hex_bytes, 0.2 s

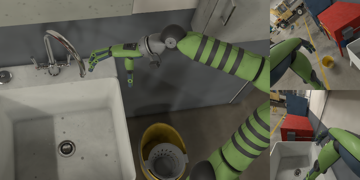R 12 958 520, -30 92 -24, -93 -23 29, 118, tips 15 -28 141, 23 111 144, 6 110 143. L -128 913 -43, 0 100 0, 98 0 18, 118, tips 15 27 141, 23 -110 144, 6 -110 144. Camera 2199, 8 89 44, 100 -9 0

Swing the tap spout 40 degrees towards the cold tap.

80A7F27F4800800800000800800800800800800800800800801800800800800800000800800800800800800800800800
